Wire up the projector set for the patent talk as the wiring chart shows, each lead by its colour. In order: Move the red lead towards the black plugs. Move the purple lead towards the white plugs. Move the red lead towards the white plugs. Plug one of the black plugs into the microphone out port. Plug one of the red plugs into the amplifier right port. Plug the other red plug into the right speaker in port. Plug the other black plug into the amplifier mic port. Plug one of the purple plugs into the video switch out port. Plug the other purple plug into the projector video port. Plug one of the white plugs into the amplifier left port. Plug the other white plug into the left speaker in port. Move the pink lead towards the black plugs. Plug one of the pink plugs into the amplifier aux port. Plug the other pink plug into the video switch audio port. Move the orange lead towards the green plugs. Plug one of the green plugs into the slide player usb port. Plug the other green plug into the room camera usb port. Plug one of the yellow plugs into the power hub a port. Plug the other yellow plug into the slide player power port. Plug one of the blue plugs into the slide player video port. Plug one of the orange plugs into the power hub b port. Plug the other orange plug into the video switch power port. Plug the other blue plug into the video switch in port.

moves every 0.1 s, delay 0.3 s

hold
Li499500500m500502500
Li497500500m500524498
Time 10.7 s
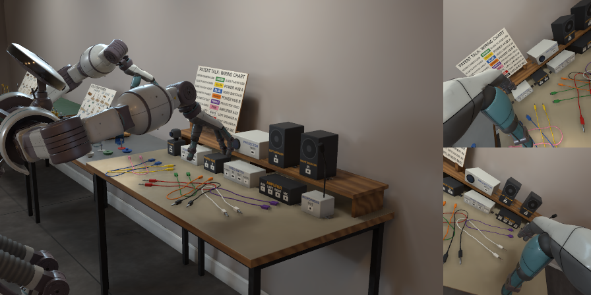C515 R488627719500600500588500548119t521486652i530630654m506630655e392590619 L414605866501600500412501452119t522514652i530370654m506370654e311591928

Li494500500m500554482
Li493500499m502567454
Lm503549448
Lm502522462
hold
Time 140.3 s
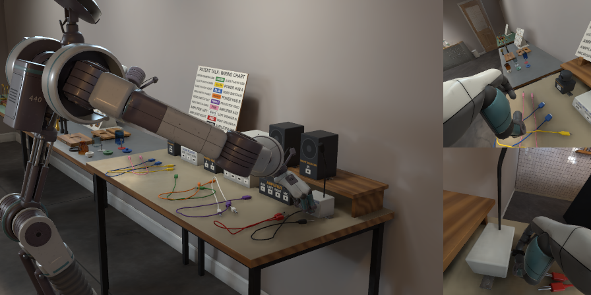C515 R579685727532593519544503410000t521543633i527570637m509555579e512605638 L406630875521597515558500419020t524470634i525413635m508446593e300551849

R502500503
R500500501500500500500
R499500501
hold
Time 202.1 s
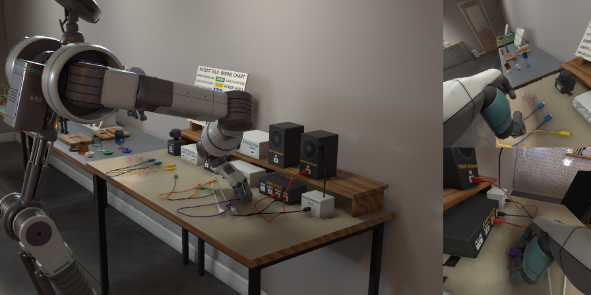C515 R523689771534593516543500410013t524535634i526581636m508554593e511585693 L406630875521597515558500419020t524470634i525413635m508446593e300551849

Rt500503500i500495500
Rt500503500i501495500
Rt500505497i501494497m500500499
R499495500t502515492i503485491m501500496
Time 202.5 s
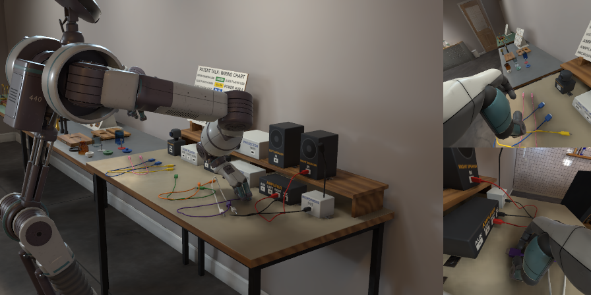C515 R523689771534593516543500410008t524537634i526576636m508554593e511585693 L406630875521597515558500419020t524470634i525413635m508446593e300551849

R498488500t503524486i505477484
R494476502t503526487i505476484m500500496
R488470508500499499500t503527486i506474483m500500496
R479469521499499499500m500500496
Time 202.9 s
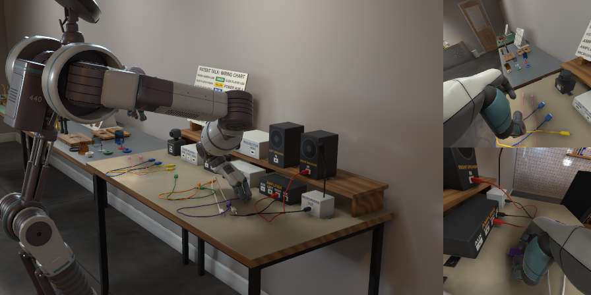C515 R523687770534593516543500410006t524538632i527574635m509555590e512583693 L406630875521597515558500419020t524470634i525413635m508446593e300551849

R469476533498499499500m500500496
R464485542498498499500i506473482m500500496
R462495545498498499500
R463504545498498499500m500500496
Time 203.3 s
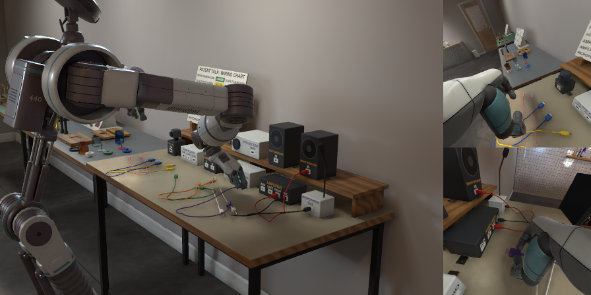C515 R516676777535592516544499410005t524539633i527574636m509555585e510579698 L406630875521597515558500419020t524470634i525413635m508446593e300551849

R467512542498498498500
R478519536
R489522528499499499500m500501498
R499517518
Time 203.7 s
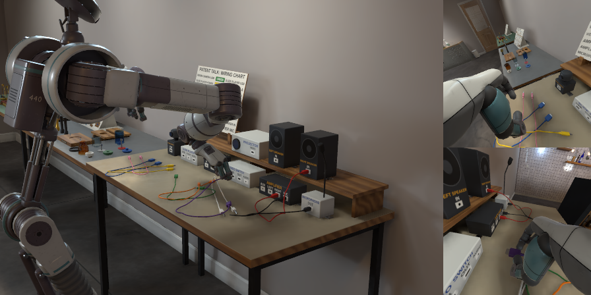C515 R501676795536592514547495412005t524539633i527574636m509555580e499582717 L406630875521597515558500419020t524470634i525413635m508446593e300551849

R503512509
R504506502501499500500
R502503500
hold
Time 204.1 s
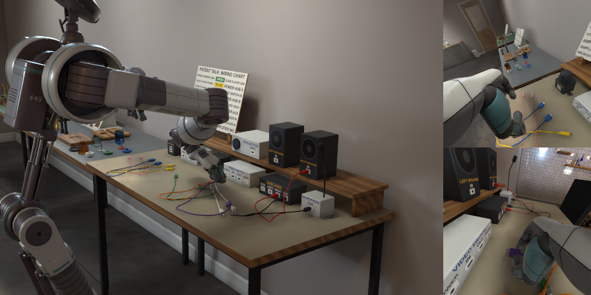C515 R499684803536592513547494412006t524539633i527574636m509556578e491587725 L406630875521597515558500419020t524470634i525413635m508446593e300551849

hold
hold
hold
hold
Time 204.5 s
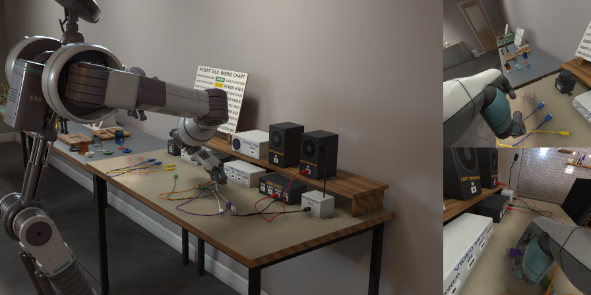C515 R500684804536592514548494412006t524539633i527574636m509556578e491588725 L406630875521597515558500419020t524470634i525413635m508446593e300551849

R502500501
R504500502
R508500504
R511500506
R516500509499499500500
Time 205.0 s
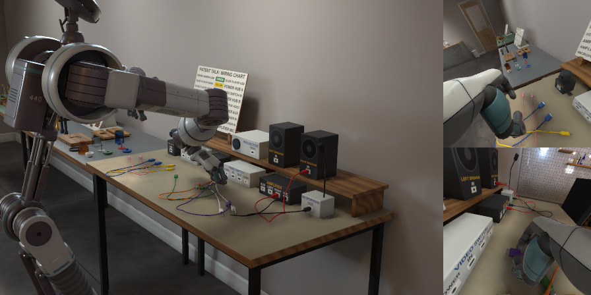C515 R500684804536592514548494412006t524539633i527574636m509556578e491588725 L406630875521597515558500419020t524470634i525413635m508446593e300551849

R518500511
R519500512e495505504
R518500512e495512501
R516501511e495514500
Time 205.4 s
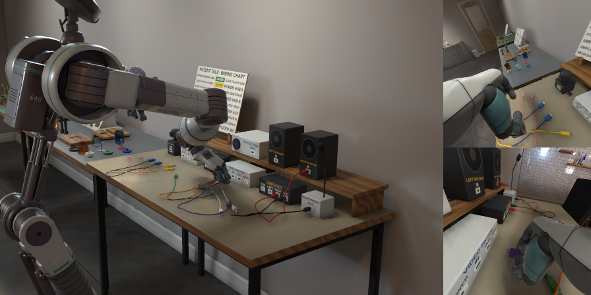C515 R505684807536592513548494413006t524539633i527574636m509556578e490587727 L406630875521597515558500419020t524470634i525413635m508446593e300551849

R514500509e495510501
R509500506e496508500
R505500504e497507499
R502500502e499505499
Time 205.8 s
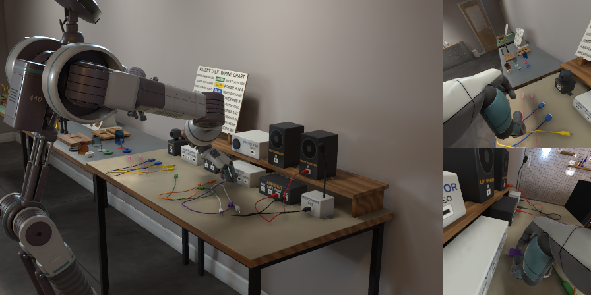C515 R512684811536593513548493413006t524539633i527574636m509556578e488592727 L406630875521597515558500419020t524470634i525413635m508446593e300551849

R502500501
hold
hold
hold
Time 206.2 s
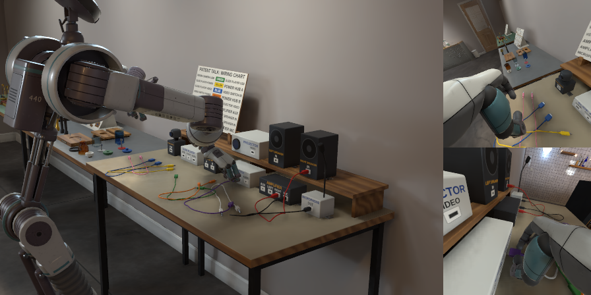C515 R514684812536592513549494413006t524539633i527574636m509556578e487594727 L406630875521597515558500419020t524470634i525413635m508446593e300551849

R502500501502500502500
R503500501504500503500
R504500501505500504500
R503501501504500503500
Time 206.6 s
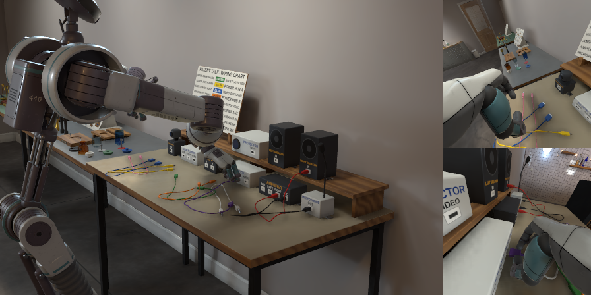C515 R514684812535592514549495413006t524539633i527574636m509556578e488594726 L406630875521597515558500419020t524470634i525413635m508446593e300551849

R502501502501500501500
R501501503497500498500
R501500503494500496500
R501500503492500494500
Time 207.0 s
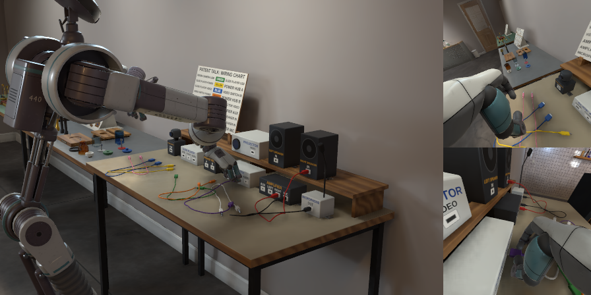C515 R514684813532593519549500413006t522539633i527574636m509556578e490593724 L406630875521597515558500419020t524470634i525413635m508446593e300551849

R501500503492500494500t506526486i506473481
R502500503494500495500
R502500502498500499500
R503500501502500502500
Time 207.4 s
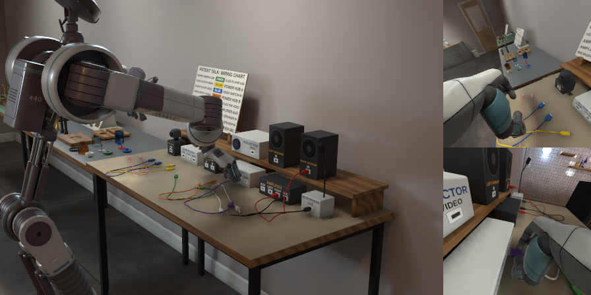C515 R514684813538592510548489413005t522539633i527574636m509556578e485594729 L406630875521597515558500419020t524470634i525413635m508446593e300551849

R504501501504500503500
R504501502505500503500
hold
hold
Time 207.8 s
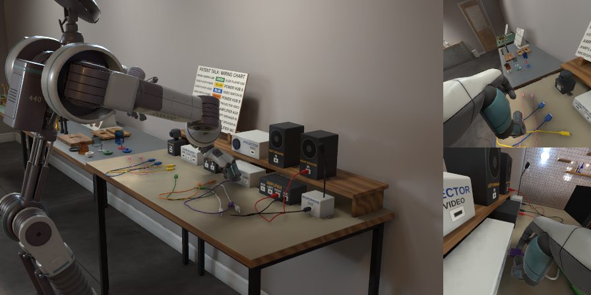C515 R515684813538592510548490413005t522539633i527574636m509556578e485594729 L406630875521597515558500419020t524470634i525413635m508446593e300551849

hold
R504501502502500502500
R505501503504500504500t507526487
R506500503
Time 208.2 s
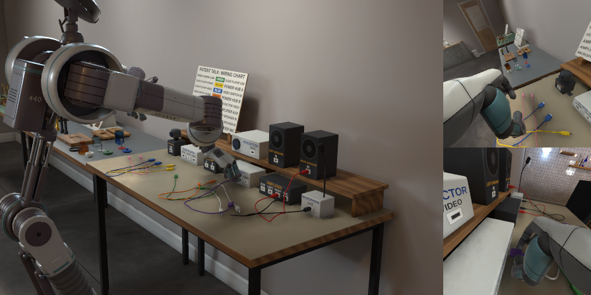C515 R515684813536592513548493413005t522539633i527575636m509556578e486594728 L406630875521597515558500419020t524470634i525413635m508446593e300551849

R505500504500500500500e497506500
R505500505495500496500e488512507
R505502506493500495500e482515512
R506501506e486512508
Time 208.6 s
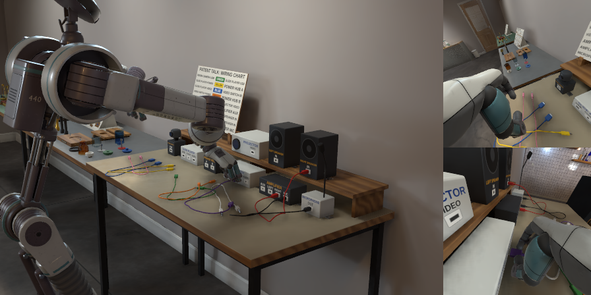C515 R515684813534593516549497413005t522539633i527574636m509556578e488594726 L406630875521597515558500419020t524470634i525413635m508446593e300551849

R507500505499500499500t506526486i506473482e494508500
R506501503502500501500
R505502502503499502500
R502501501
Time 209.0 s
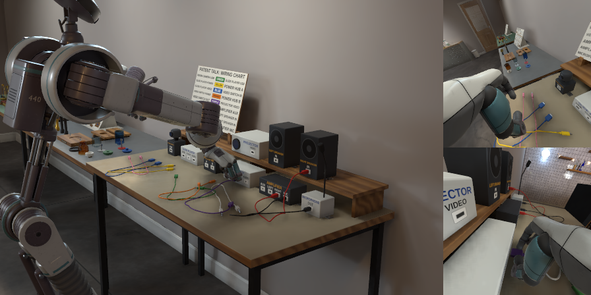C515 R516684814538592511548490413006t522539633i527575636m509556578e484599728 L406630875521597515558500419020t524470634i525413635m508446593e300551849

R500502500
hold
hold
hold
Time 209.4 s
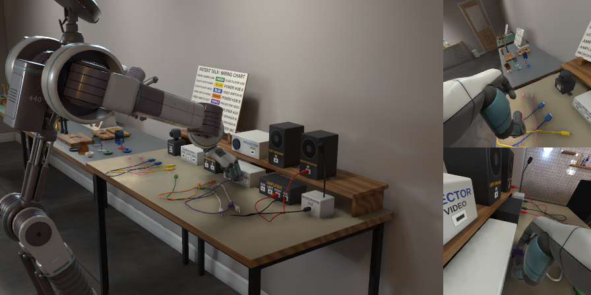C515 R516684814536592514549494413005t522539633i527574636m509556578e486599726 L406630875521597515558500419020t524470634i525413635m508446593e300551849

R500501500
hold
R501502500501500501500
R502502501503500503500
R503501502504500504500
R504501503
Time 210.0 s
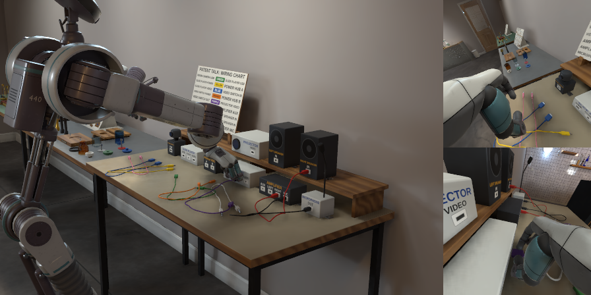C515 R516684814536592514549494413005t522539633i527574636m509556578e486599725 L406630875521597515558500419020t524470634i525413635m508446593e300551849

R505502504500500500500
R505501505495500497500
R506502506493500495500
R506502507493500495500
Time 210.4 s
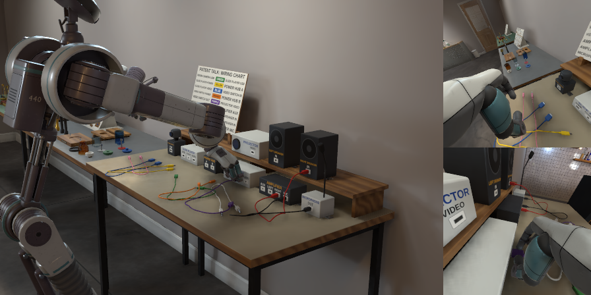C515 R516684814533593517549499413005t522539633i527574636m509556578e487599724 L406630875521597515558500419020t524470634i525413635m508446593e300551849

R506501506
R508501506499500500500
R509501506502500502500
R510501507504500503500
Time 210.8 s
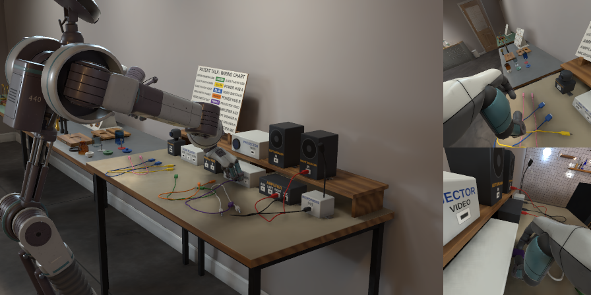C515 R517684815538592510549489413005t521540632i526575637m509556578e482599729 L406630875521597515558500419020t524470634i525413635m508446593e300551849

R510502507504500502500
hold
R507502506500499500500
R505502504499499500500
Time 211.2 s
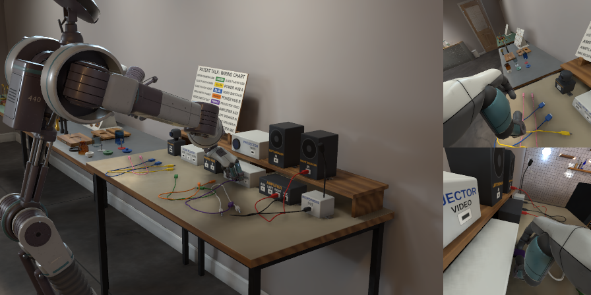C515 R518684815536592513548493413005t518540632i526575637m509556578e484599728 L406630875521597515558500419020t524470634i525413635m508446593e300551849

hold
R505502503
hold
hold
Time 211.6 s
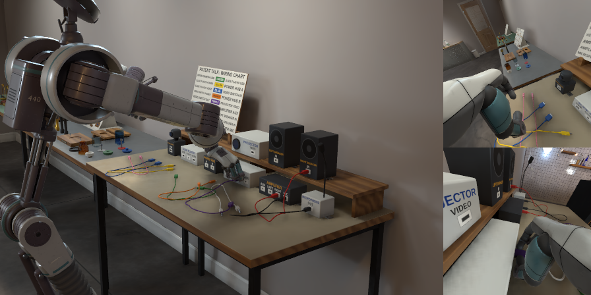C515 R518684816536592513548494413005t518540632i526575637m509556578e484599728 L406630875521597515558500419020t524470634i525413635m508446593e300551849

R501501501500500500500
hold
hold
hold
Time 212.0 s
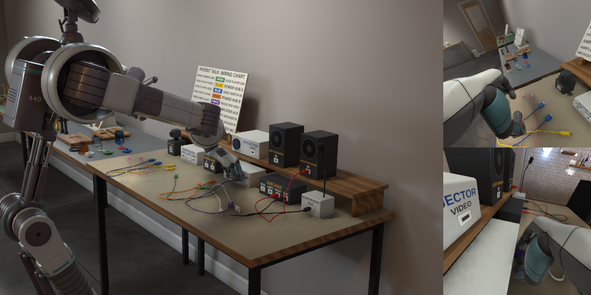C515 R518684816536592513548494413005t518540632i526575637m509556578e484599727 L406630875521597515558500419020t524470634i525413635m508446593e300551849

R500500500500500500500
hold
hold
hold
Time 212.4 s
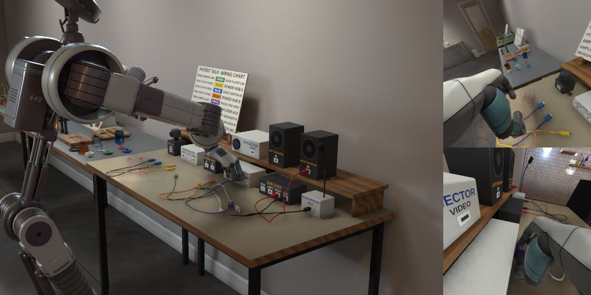C515 R518684815536592514548494413005t519540632i527575637m509556578e485599727 L406630875521597515558500419020t524470634i525413635m508446593e300551849

R500500500
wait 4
R501500501t505515493i503483491
R504501503t500501499i500498499
R505501504499500500500t500499500i500501500
R505501504
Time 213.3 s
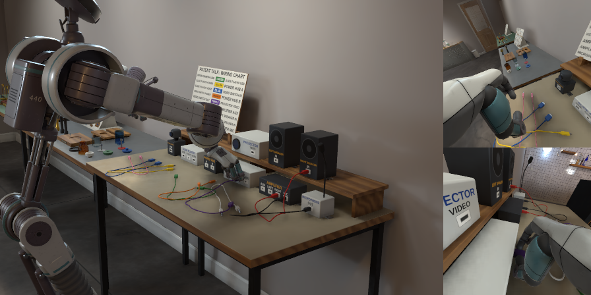C515 R517684815536592514548494413005t519540632i527575637m509556578e485599727 L406630875521597515558500419020t524470634i525413635m508446593e300551849

Rt501499500i500501500
Rt501499500
Rt501495500i500504500
Rt502492501i499510499m500499506
